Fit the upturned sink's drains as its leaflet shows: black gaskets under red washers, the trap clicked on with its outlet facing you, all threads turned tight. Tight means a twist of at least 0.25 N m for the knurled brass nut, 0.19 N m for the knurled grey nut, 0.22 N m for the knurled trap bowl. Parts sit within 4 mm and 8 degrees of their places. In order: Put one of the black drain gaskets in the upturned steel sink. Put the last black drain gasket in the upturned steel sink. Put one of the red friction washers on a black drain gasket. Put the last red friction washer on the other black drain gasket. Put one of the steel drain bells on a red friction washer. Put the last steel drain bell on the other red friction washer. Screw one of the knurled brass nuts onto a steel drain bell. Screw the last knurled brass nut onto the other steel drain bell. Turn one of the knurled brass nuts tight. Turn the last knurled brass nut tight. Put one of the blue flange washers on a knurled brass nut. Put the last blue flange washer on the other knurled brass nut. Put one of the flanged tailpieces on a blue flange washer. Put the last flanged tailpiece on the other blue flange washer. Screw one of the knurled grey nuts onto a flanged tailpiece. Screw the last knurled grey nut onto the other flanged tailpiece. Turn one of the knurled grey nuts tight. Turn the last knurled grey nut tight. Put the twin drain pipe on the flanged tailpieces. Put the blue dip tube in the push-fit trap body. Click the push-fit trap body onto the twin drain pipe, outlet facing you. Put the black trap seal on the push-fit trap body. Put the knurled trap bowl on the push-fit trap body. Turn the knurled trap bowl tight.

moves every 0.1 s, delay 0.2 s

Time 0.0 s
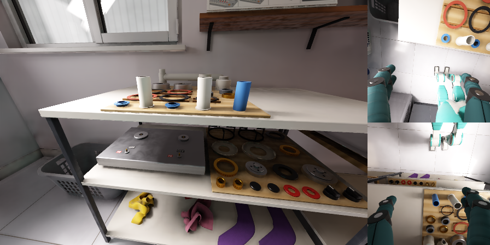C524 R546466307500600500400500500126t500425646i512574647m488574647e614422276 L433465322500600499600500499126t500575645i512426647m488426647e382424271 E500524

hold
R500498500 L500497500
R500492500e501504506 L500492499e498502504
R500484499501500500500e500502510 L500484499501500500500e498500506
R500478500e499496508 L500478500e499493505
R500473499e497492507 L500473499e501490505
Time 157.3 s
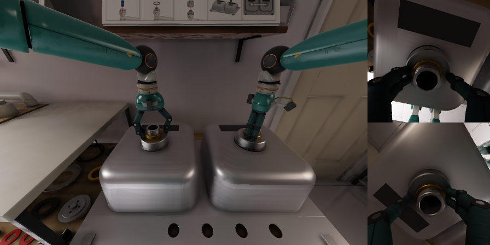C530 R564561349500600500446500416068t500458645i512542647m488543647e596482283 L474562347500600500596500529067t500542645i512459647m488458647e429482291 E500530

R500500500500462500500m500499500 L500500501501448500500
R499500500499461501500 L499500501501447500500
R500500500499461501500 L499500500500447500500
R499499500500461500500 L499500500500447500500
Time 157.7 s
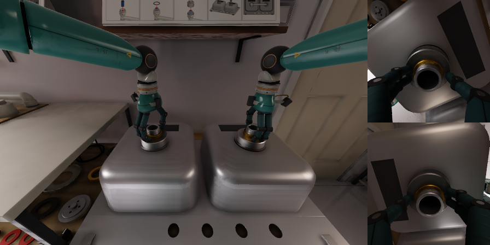C530 R564561348500600500501500400067t500458645i512542647m488542647e596482284 L474562347500600500547500588067t500542645i512459647m488458647e429483291 E500530

R500499500500461500500 L500500500500447500500
R500500500500461500500 L500500500500447500500
R500500500500462500500 L500500500500447500500
R499500500500462500500 L499500500500447500500
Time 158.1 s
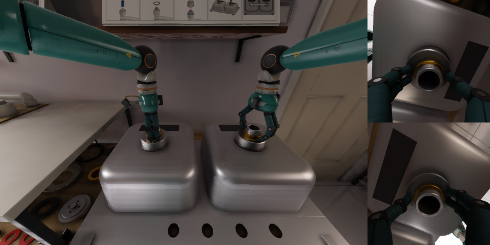C530 R564561348500600500557500418067t500458645i512542647m488542647e596482284 L474562347500600500469500595067t500542645i512459647m488458647e429483291 E500530

R499500500499461501500 L499500499500448500500
R500500499499461501500 L499500499500448500500
R500500500500461500500 L500500500500447500500
R500500500500461500500 L500500500500447500500
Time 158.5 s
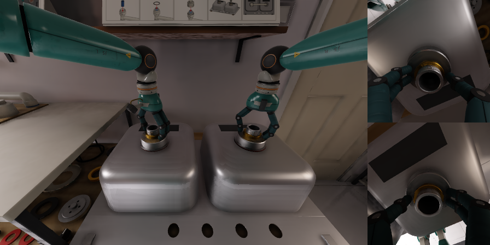C530 R564561348500600500593500462067t500458645i512542647m488542647e596482284 L474562347500600500411500545067t500542645i512459647m488458647e429484290 E500530

R500500499500464500500 L500500499500451500500
R500500499500478500500 L500500499501469500500
hold
L500500500500498500500
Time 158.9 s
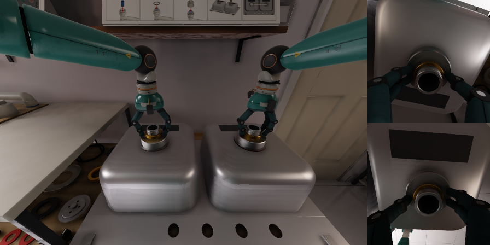C530 R564561348500600500599500515067t500458645i512542647m488542647e596481284 L473562347500600500403500474067t500542645i512459647m488458647e429485290 E500530

R500500500500500500500
Rt500504500i500496500m500496500 Lt500496500i500504500m500504500
Rt500505500i500495500m500495500 Lt500495500i500505500m500505500
Rt500505500i500495500m500495500 Lt500495500i500505500m500505500
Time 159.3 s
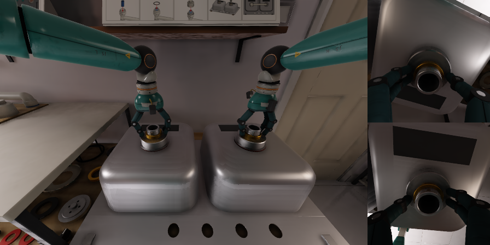C530 R564561348500600500598500518067t500458645i512542647m488542647e596481284 L473562346500600500405500469067t500542645i512459647m488458647e428485290 E500530

Rt500505500i500495500m500495500 Lt500495500i500505500m500505500
Rt500500501i500495500m500495500 Lt500495500i500505500m500505500
Rt500499500i500495500m500495500 Lt500501500i500505500m500505500
Rt500499500i500495500m500495500 Lt500501500i500505500m500501500
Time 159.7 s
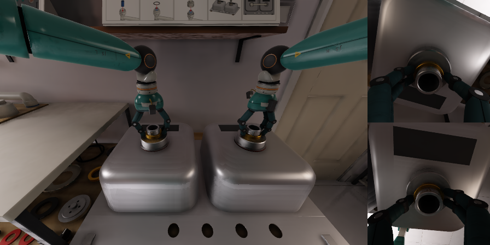C530 R564561348500600500598500518057t500462645i512536647m488536647e596481284 L473562346500600500405500470056t500537645i512464647m488464647e428485290 E500530

Ri500495500m500501500 Lt500495499i500503499m500503499
Rt500509499i500495499m500495499 Lt500485497i500508498m500509498
Rt500518497i500490498m500489498 Lt500477495i500513497m500515497
R500500500500502500500t500525494i500484496m500483496 L500500500500504500500t500476494i500516497m500516497
R500500500500515500500t500523494 L500500501500522500500t500476494i500517496m500517496
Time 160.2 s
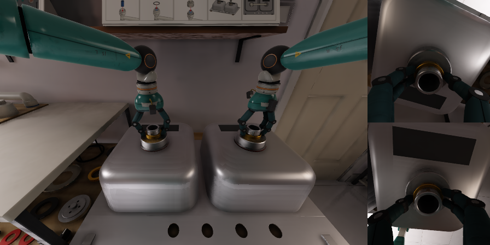C530 R564561348500600500598500518054t500461646i512533647m488533647e596481284 L473562346500600500405500470053t500537645i512467647m488466646e428485290 E500530

R500500501500529500500t500523494i500482496m500481496 L500500501500542500500m500518496
R501500501500536500500 L501500501500551500500
R501500501500537500500 L501500501500553500500
R501500501500536500500 L502500501500553500500
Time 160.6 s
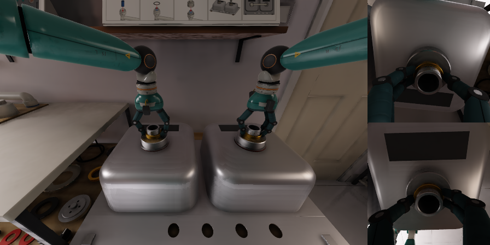C530 R564561348500600500600500496051t500464645i512532647m488533646e596482284 L473562347500600500400500501051t500535645i512468646m488467646e428484290 E500530

R500500501501536500500 L502500501500553500500
R500500501501537500500 L503500501499553500500
R501500501500537500500 L503500501499554500500
R501500501500536500500 L504500501500554500500
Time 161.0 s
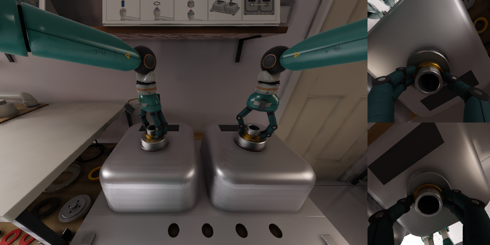C530 R564561348500600500579500439051t500464645i512532647m488532646e596482284 L473562347500600500438500578051t500535645i512468646m488467646e429484291 E500530

R501500501501536499500 L504500500500553500500
R501500501501537499500 L504500500500553500500
R501500502501537500500 L504500499499554499500
R502500502501536500500 L505500499499554499500
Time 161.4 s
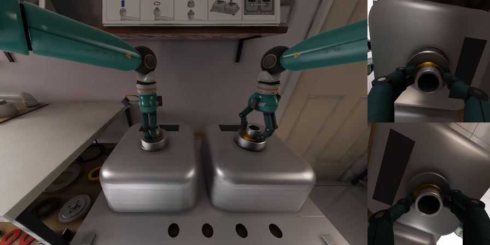C530 R564561348500600500542500409051t500464645i512532647m488533647e596482284 L473562347499600500502500600051t500535645i512468646m488467646e429483291 E500530

R502500501501536500500 L505500499500553500500
R502500501501537500500 L505500498500553500500
R502500502501537500500 L504500498499554500500
R502500501501537499500 L504500497499554500500
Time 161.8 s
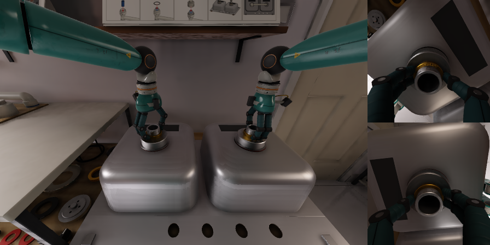C530 R564561348500600500488500401051t500464645i512532647m488533647e596483283 L473562347500600500573500569051t500535645i512468646m488467646e429483291 E500530

R502500501501537499500 L503500497499553500500
R502500501501537499500e499497501 L503500497499553500500
R503500501501536499500 L503500497499553500500
R503500501501536499500 L502500497499554500500
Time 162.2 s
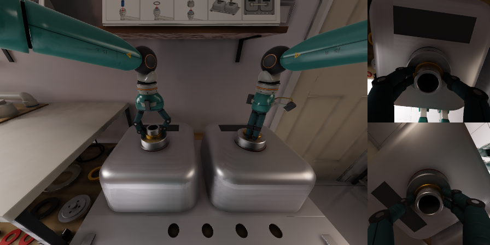C530 R564561348500600499438500422051t500465645i512533647m488533647e596483283 L474562347500600500600500497051t500535645i512467647m488466646e429482291 E500530

R503500501501536499500 L501500497500552500500
R503500501501532499500 L501500497500545500500
R503500501501526499500 L500500497499537500500
R503500501501520498500 L500500498499529500500
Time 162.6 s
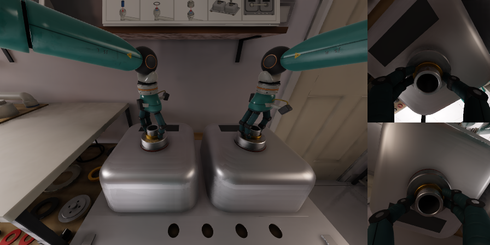C530 R564561348499600499406499465051t500465645i512533647m488533647e596483283 L474562347500600500568500427051t500534645i512467647m488466646e429482291 E500530

R503500501501516498500 L500500498499522500500
R503500501500510498500 L500500498500514500500
R503500501500505499500 L500500498500507500500
L500500499499504500500
